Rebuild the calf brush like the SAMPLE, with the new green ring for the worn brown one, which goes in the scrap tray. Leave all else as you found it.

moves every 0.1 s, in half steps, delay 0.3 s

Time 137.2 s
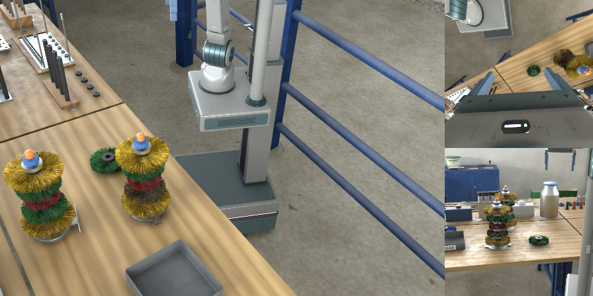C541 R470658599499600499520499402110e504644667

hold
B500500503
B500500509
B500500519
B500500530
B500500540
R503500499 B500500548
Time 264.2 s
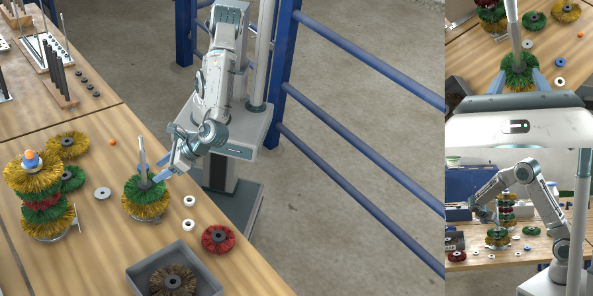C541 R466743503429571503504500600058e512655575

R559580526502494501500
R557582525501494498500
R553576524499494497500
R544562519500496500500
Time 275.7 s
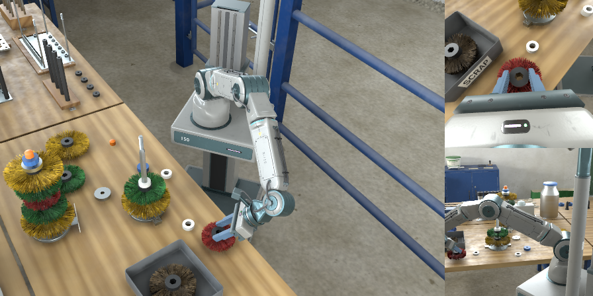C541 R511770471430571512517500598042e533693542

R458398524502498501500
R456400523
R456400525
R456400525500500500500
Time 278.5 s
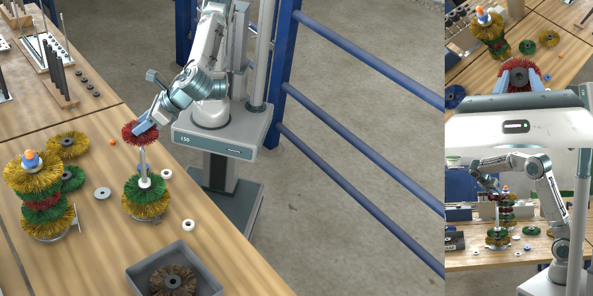C541 R452701505430571510514500599042e506650585

R502552501
R500552500
R500552500
R500556500
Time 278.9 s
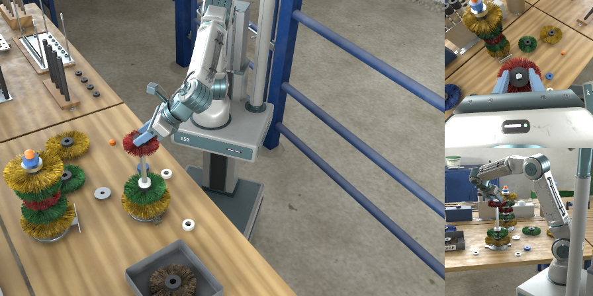C541 R452712505430571510515500599042e507650583

R500576500
R500592500
R500592500
R500578500
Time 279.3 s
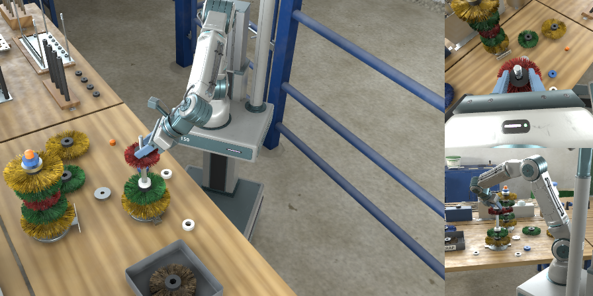C541 R452724505430571510514500599042e507652580

R499556502
R500534500
R500514500
hold
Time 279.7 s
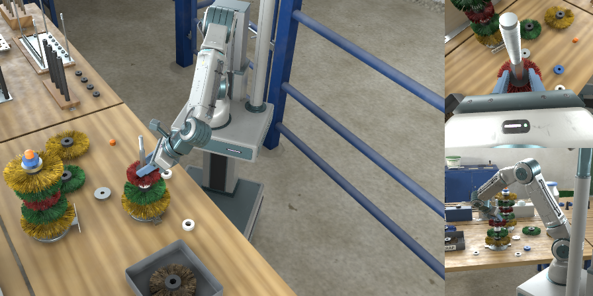C541 R452742504430571510514500599042e508655573

hold
R500502500500500500517
hold
hold
hold
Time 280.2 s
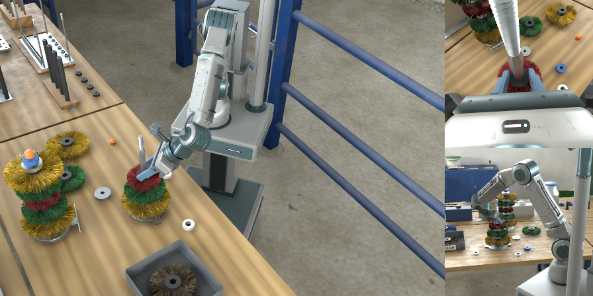C541 R452745504430571510514500599042e508657571

R500486500
R502460501
R516438497
R540434494
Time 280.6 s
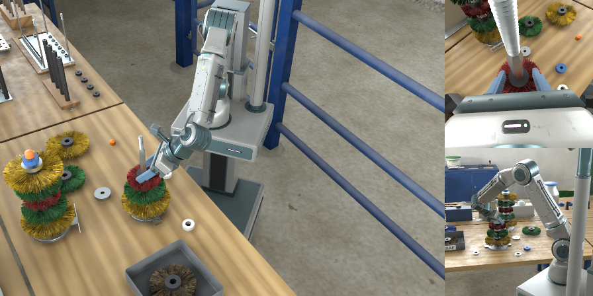C541 R452745504430571510514500599059e508657571

R567448489
R585470484
R584506477
R570548473e535524463
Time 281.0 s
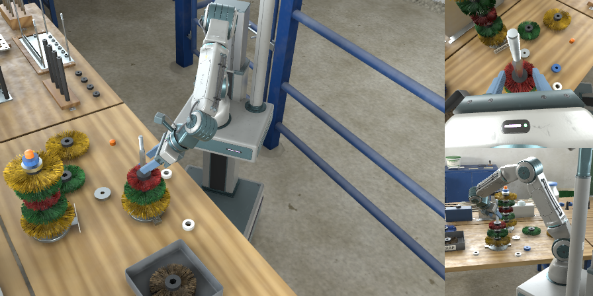C541 R458733504430571510514500599059e508654576

R558576471
R553586469
R546588469
R544588468500498500500
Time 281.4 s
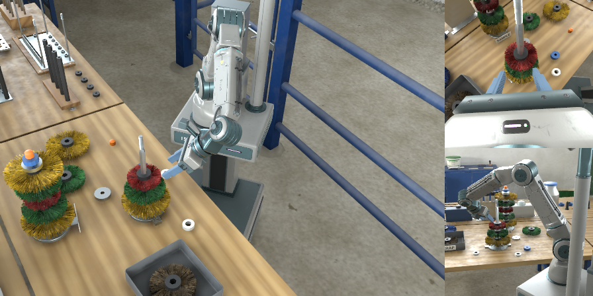C541 R474737499430571510514500599059e514656573

R548590470
R548588470
R541580474
R533564477
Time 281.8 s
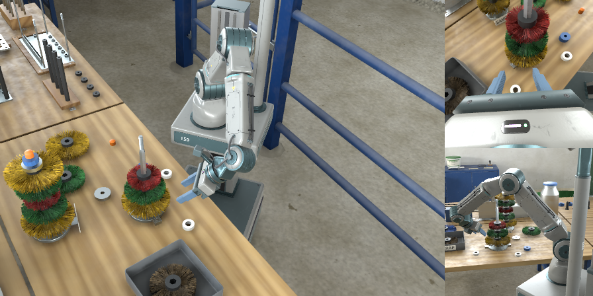C541 R484755492430571510514500599059e520665561

R524542485
R511520493
hold
hold
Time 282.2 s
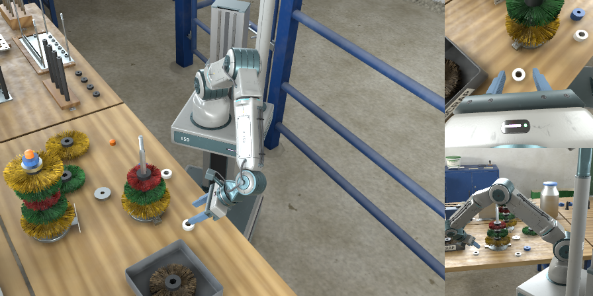C541 R493771486430570510514500599059e526676551

hold
hold
R480520504
R462542506
R465550505
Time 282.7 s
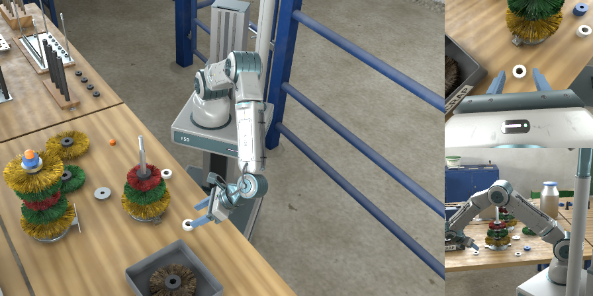C541 R493772486430571510513500599059e527678550

R482542502
R493524502
R497510501
R500500500
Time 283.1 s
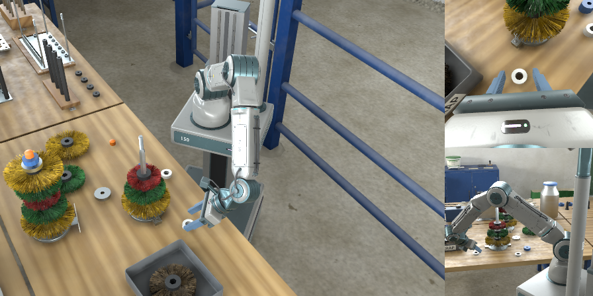C541 R488779487430571510513500599059e525681547

hold
hold
hold
R500498500500500500460
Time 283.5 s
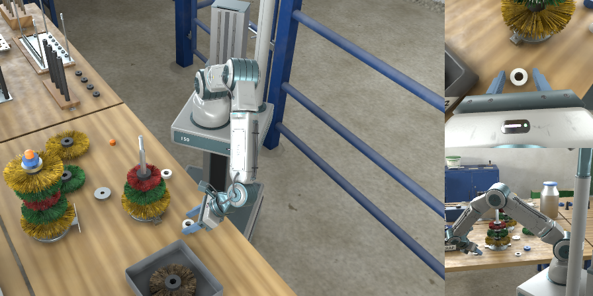C541 R487782487430571510513500599059e525682546

R500500500500500500460
R500500500500500500460
R500500500500500500490
R500484500500500500490
R498456499500500500490
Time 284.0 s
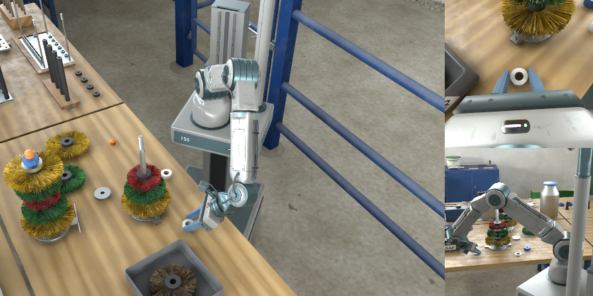C541 R487782487430571510513500599036e525682546

R495426503
R487406506
R482396511
R475392513
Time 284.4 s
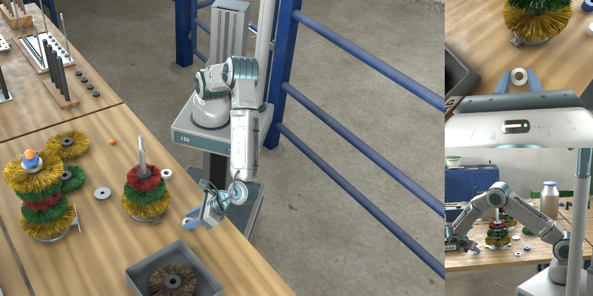C541 R487778487430571510513500599036e525680548

R473394512
R473394512
R472394514
R472394514500502500500
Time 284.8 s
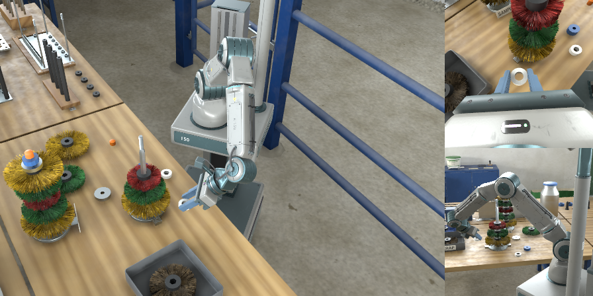C541 R484757489430571509513500599036e521669557

R472396514
R472396514
R468396514
R463400517
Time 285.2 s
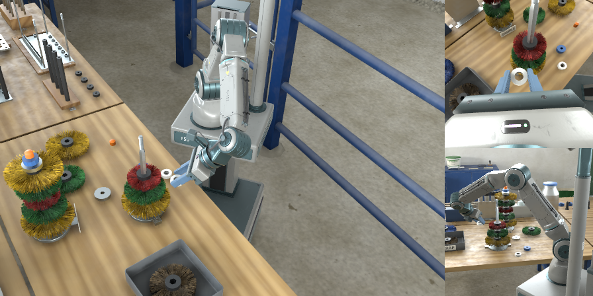C541 R478735492430571510514500599036e516660567

R453406522
R442414529
R434426533
R429442535
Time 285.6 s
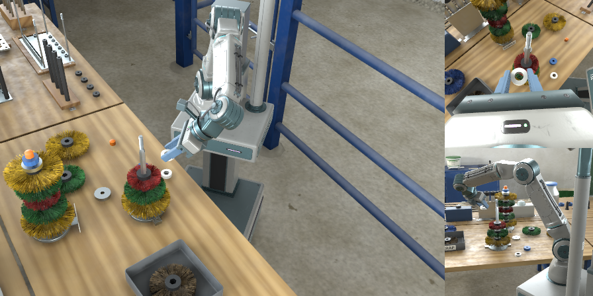C541 R471713495430571510514500599036e512655575

R439474530
R461514521
R482540509
R495544503
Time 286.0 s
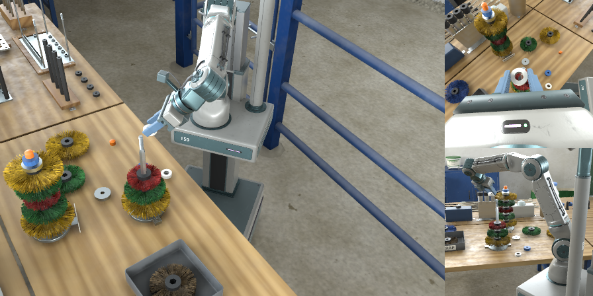C541 R458697502430571510514500599036e507650583

R499536502
R500528500
R500518500
R500508500
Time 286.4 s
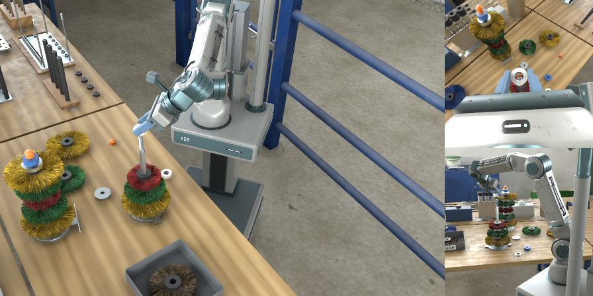C541 R452703505430571510515500599036e506650585

hold
hold
R500526500
R500554500
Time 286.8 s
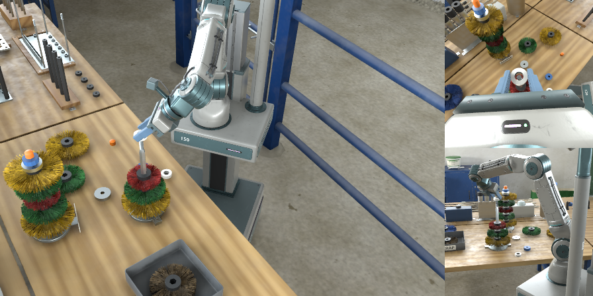C541 R452707505430571510514500599036e506650584

R500580500e511510479
R501592498
R500598500
R499594502
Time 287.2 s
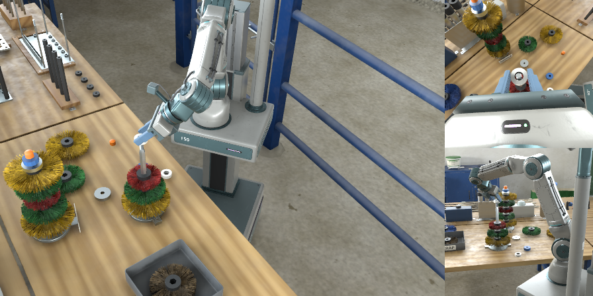C541 R452712505430571510514500599036e506650583

R499578502
R500558500
R500538500
R500524500
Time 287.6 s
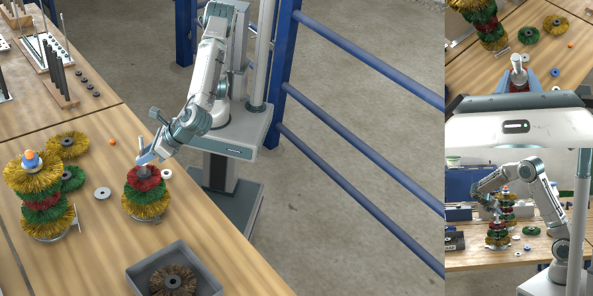C541 R452732505430570510514500599036e508654577

R500512500
hold
hold
R498500499500500500500
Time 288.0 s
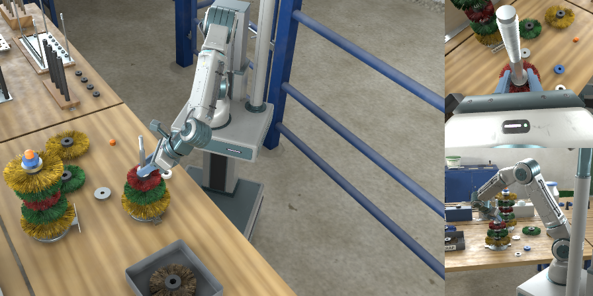C541 R452741504430571510514500599036e508656573

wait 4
R500500500
hold
hold
hold
R500500500500500500523
hold
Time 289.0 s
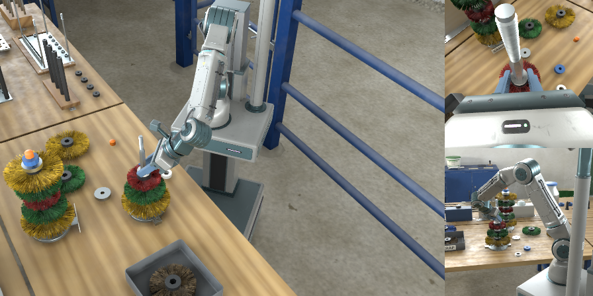C541 R452741504430571510514500599036e508656573

hold
hold
R500484500
R500456500
R500424500
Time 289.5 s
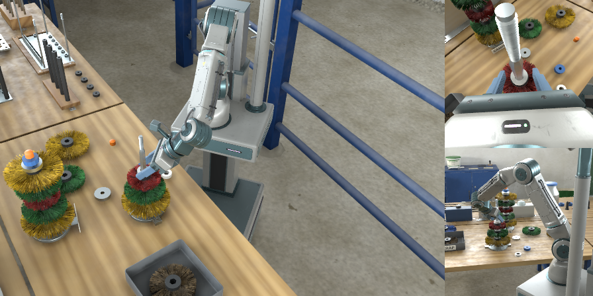C541 R452741504430571510514500599059e508656573

R500402500
R500388500
R500384500
R496388499
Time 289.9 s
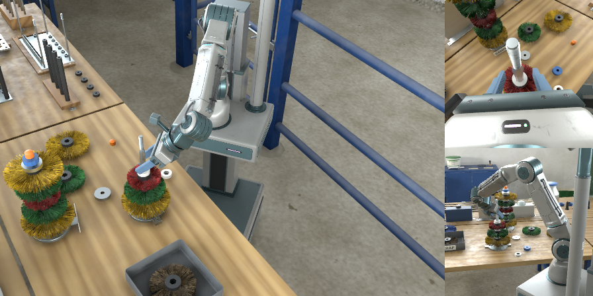C541 R452733504430571510514500599059e508654576

R494394500
R476420509
R446462522
R418502530
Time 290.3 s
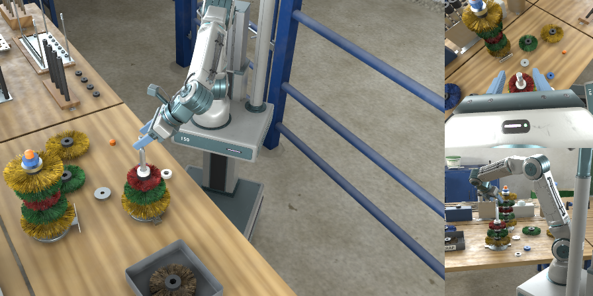C541 R452709505430571510514501599059e507650584

R404528535
R403542537
R405552538500498500500
R410562535
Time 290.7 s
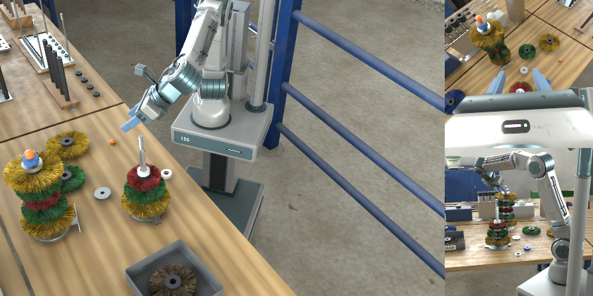C541 R442699508430571510515500599059e504649587

R417574533
R427582530
R434590526500498500500
R439594524
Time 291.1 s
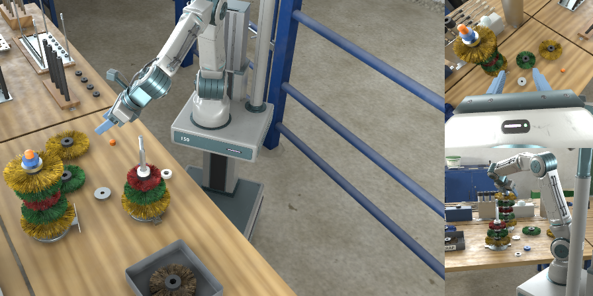C541 R422710516430571510514500599059e499649588

R444598523
R446598522
R446598522e478532446
R444598523500498500500e475538443
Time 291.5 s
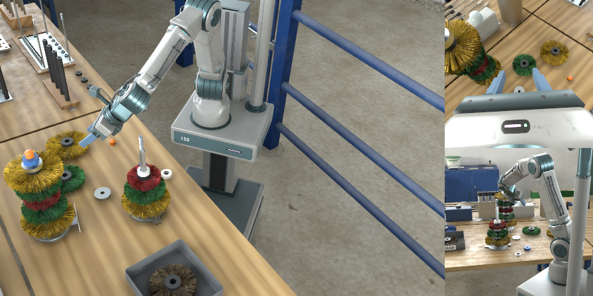C541 R408728522430571509513500599059e494651582

R446600522e471542442
R451590520e470544446
R459574516e475540454
R473550510e483528469
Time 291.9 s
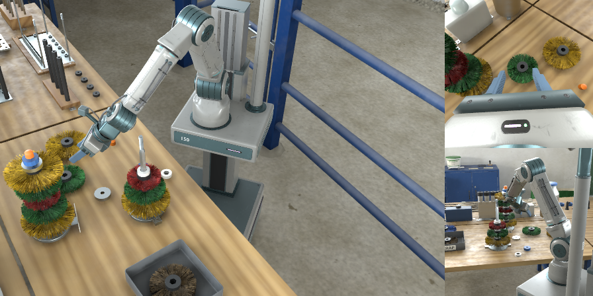C541 R396749527430571509512500599059e489658571

R487522506498500499500e492514485
hold
hold
hold
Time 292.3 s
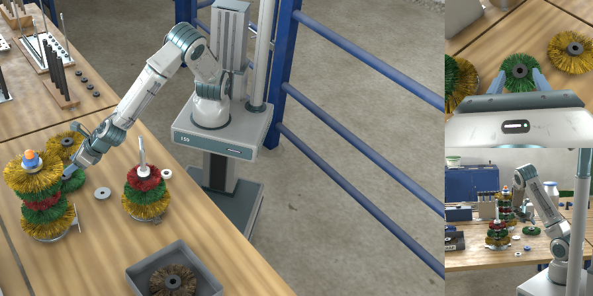C541 R387765530430571509512499599059e483666562

R480522504
R462542506
R465550505
R482540502
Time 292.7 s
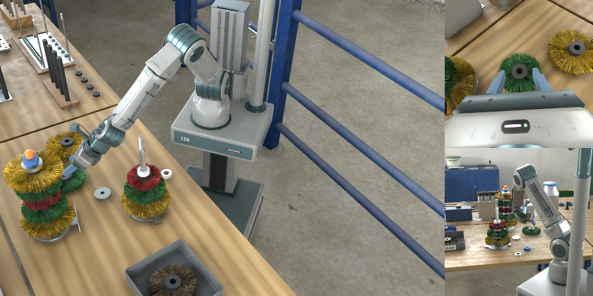C541 R387766530430571508512500599059e483667561

R496524501
hold
hold
hold
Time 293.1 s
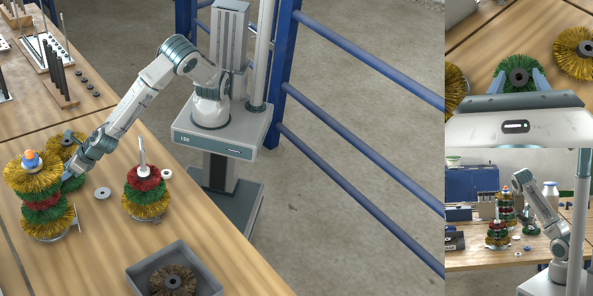C541 R381775531430571509512500599059e479673556

hold
R500500500500500500460
R500500500500500500460
R500500500500500500460
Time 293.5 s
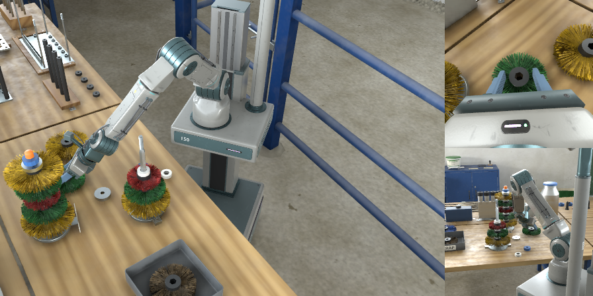C541 R381776531430571508512500599059e479674555

R500500500500500500490
R500494500500500500490
R503468499500500500490
R505436497
R519410494
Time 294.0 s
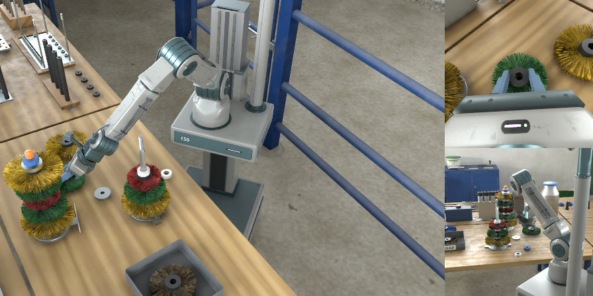C541 R381776531430571508512500599042e479674555

R532398487
R544394483
R551396481
R556400479
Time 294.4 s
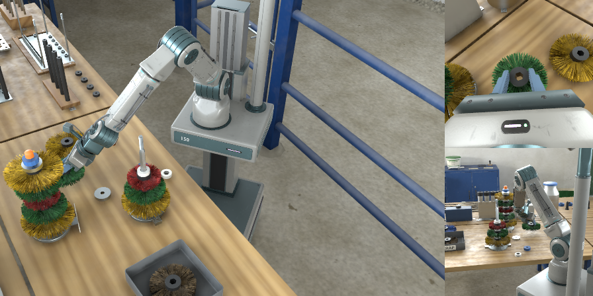C541 R382765530430571508512500599042e480667562

R556400479500502500500
R553400480
R551400479
R553402480502502501500
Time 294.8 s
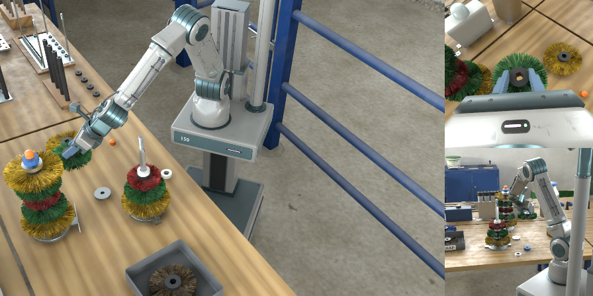C541 R393743527430571508512500599042e487656575

R556402479
R561406476
R567410476
R577420471500502500500
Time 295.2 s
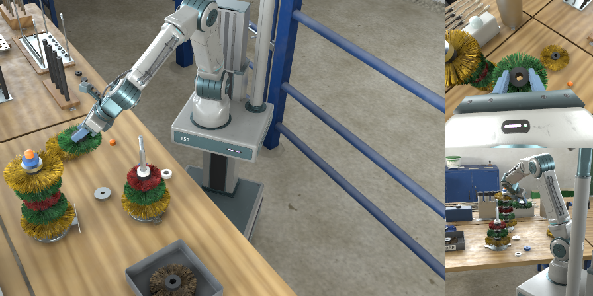C541 R404721522430571509513500599042e493651585

R584428469
R592440465
R596450465
R601462464500502500500
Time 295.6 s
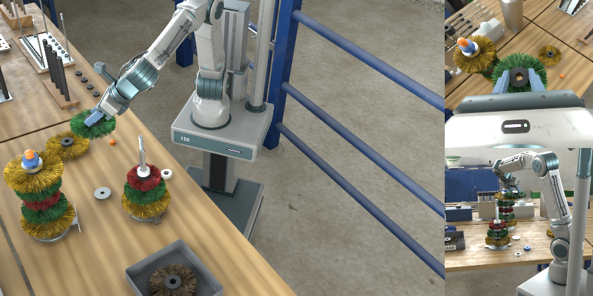C541 R419703517430571510514500599042e497648590

R599472464
R582498469
R560526478
R531544489
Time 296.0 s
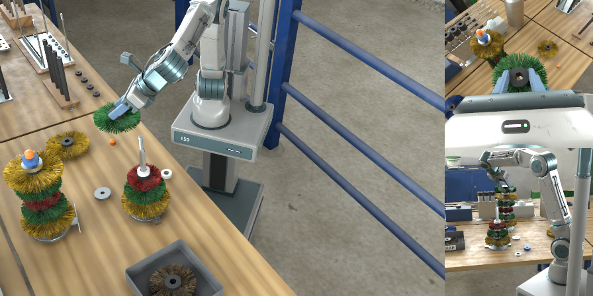C541 R439692510430571510515500599042e502648589

R511544497
R502536501
R500524500500500500500
R500512500
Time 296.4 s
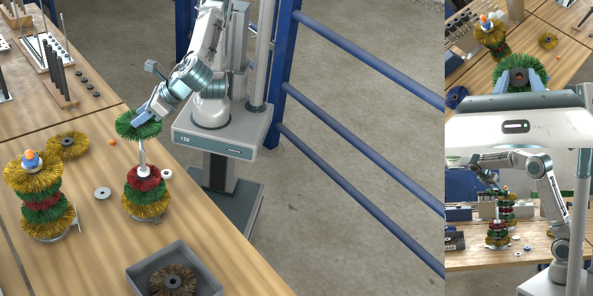C541 R452695505430571511515500599042e505649585

hold
hold
hold
R500520500
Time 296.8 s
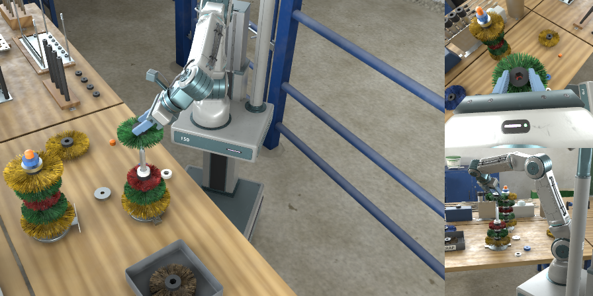C541 R452701505430571511515500599042e505650585

R500540500
R500552500
R500552500
R499552502
